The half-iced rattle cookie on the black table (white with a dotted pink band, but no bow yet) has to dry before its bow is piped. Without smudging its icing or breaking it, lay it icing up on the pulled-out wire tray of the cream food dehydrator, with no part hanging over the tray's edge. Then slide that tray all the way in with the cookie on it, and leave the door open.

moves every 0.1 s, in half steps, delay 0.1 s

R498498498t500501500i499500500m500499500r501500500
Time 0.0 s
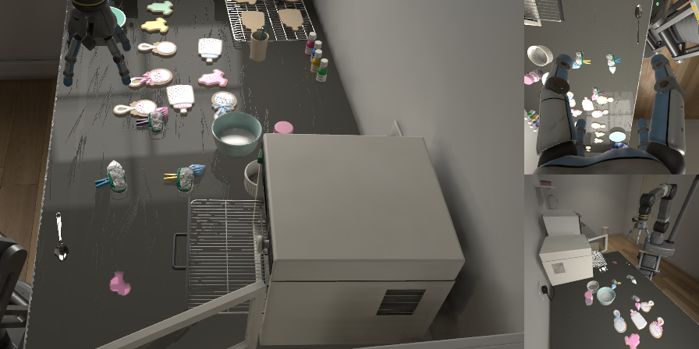C547 R433678487499600499420500560126t500427623i572500623m500572623r428500623e373607458

R500510512501500496500t500512500i488500500m500488500r512500500
R500530533502500490500
R498552551503500484500t500511499i489500499m500489499r511500499
R498566565504498480500t500507499i490500499m500490499r510500499
R498570573504498478500t500506500i496500500m500496500r504500500
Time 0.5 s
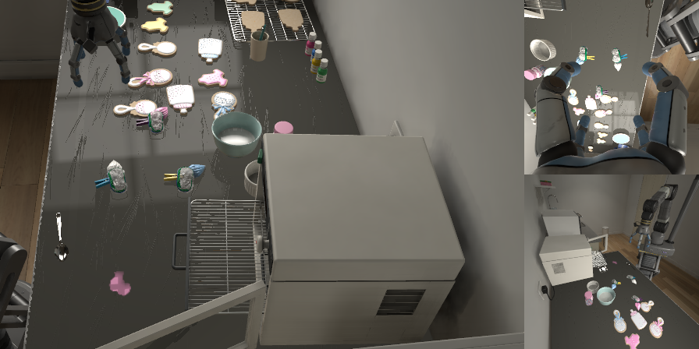C547 R433689498509600501420507560104t500441623i558500623m500558623r442500623e373608462

R498572575504500478500t500505500i495500500m500495500r505500500
R498572575505500476500t500498501i494500500m500494500r506500500
R500572575505498476500t500508502i477500499m500477499r523500499
R500572575506498477500t500502500i499500500m500499500r501500500
R500572575506500477500t500507499i494500500m500494500r506500500
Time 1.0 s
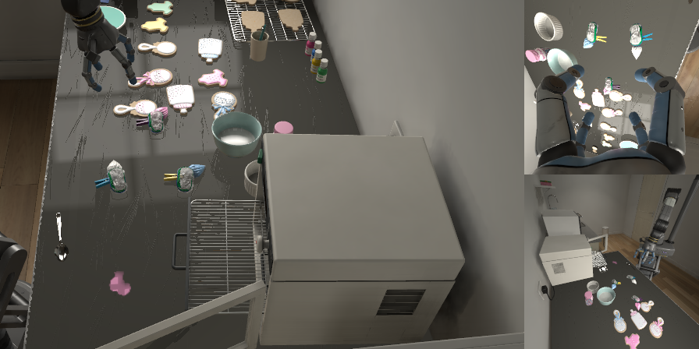C547 R433709518530595504422522559081t500448625i543500623m500543623r457500623e377615476

R498572573505500476500t500499499i510500500m500510500r490500500
R500572573504498478500
R502572576506498479500
R504572576506500477500
R507568579505500476500
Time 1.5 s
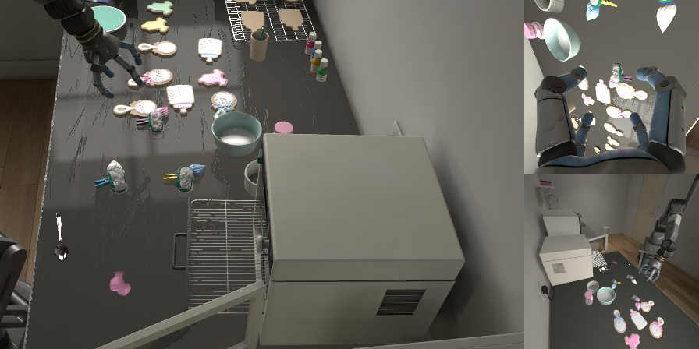C547 R433729539548587508428535560091t500448624i552500623m500552623r448500623e379631493

R511566580505498476500
R517562581505498476500
R523558582505500476500
R523548572506500479500
R520532553505498485500
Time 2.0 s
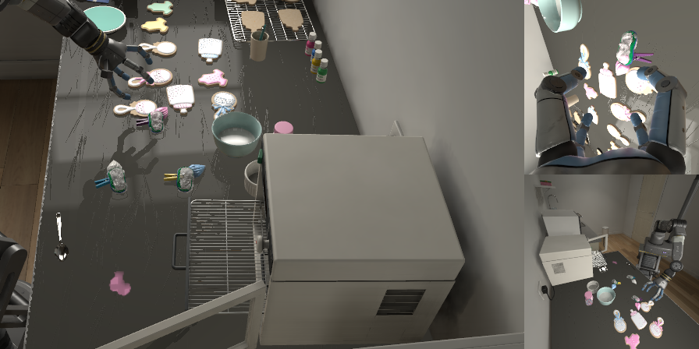C547 R438746561564576511435546560092t500448624i552500623m500552623r448500623e378658507

R515516529502498490500
hold
R502498498502500498500
hold
hold
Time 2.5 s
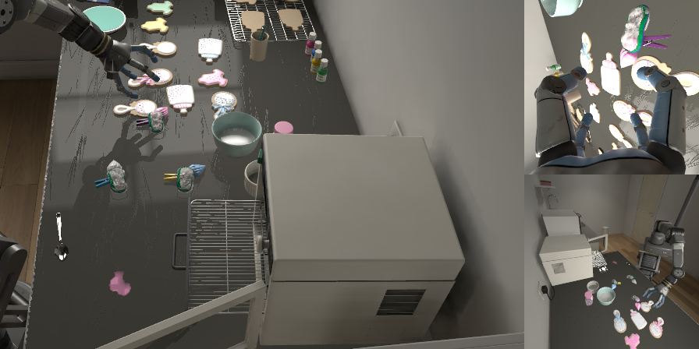C547 R439748565567573512437548561092t500448624i552500623m500552623r448500623e378665508

hold
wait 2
R501494496
R501494494
hold
hold
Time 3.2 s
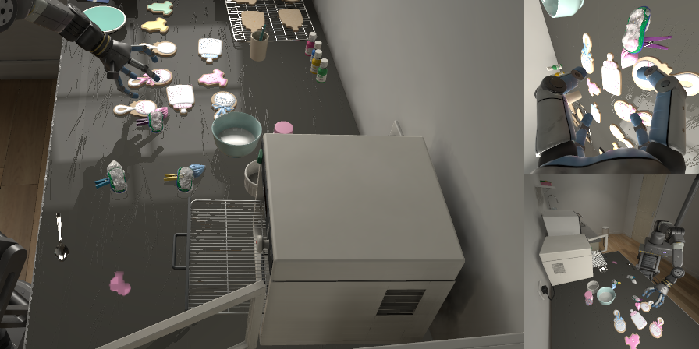C547 R440748564567573512437548561092t500448624i552500623m500552623r448500623e378664508

hold
R498504498
R498518498e500524500
R500532498e500540500
R500542498e500548500
R500532498e500538500
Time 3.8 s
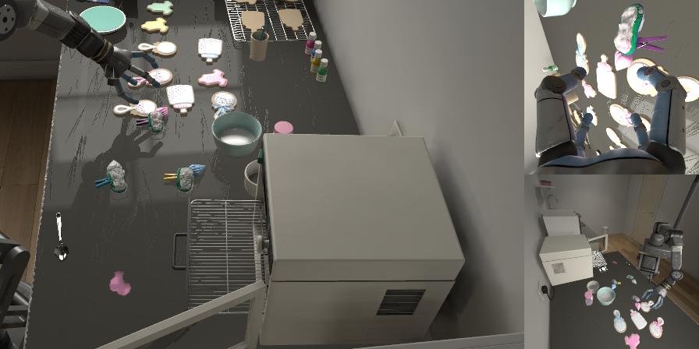C547 R440755564567573512437548561092t500448624i552500623m500552623r448500623e378671508

R501520496
hold
R500496498
hold
hold
